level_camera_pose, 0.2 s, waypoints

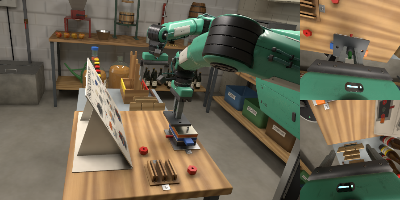R 49 348 1071, 0 100 0, -98 0 -22, 100. L 149 405 841, -1 100 -1, -23 1 97, 23. Camera 529, 4 39 92, 99 -10 0
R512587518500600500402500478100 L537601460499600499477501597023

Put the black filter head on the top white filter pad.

L543602462499600500477500597000
